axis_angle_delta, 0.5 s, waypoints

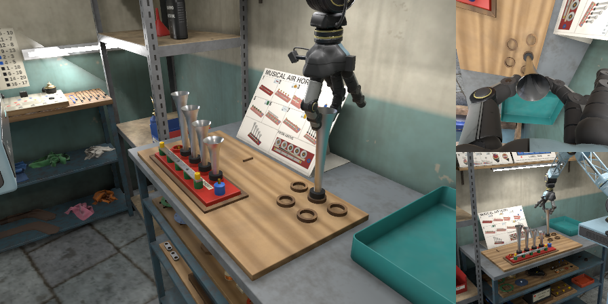R 814 -68 252, 6 2 -100, 99 15 6, 37, tips 0 -31 176, 30 122 160, 0 29 178, -30 119 162. Base. Camera 210 -593 523, 48 77 -42, 84 -54 -4

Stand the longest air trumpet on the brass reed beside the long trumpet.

position: -0.4 1.1 3.3; rotation: -0.27 0.11 0.96 0.8; gripper: 2.1; thumb: 0.0 2.4 -0.9; index: 0.0 -1.5 1.1; middle: 0.0 -3.7 -1.6; ring: 0.0 -1.3 0.9
base: 0.0 0.0 0.0
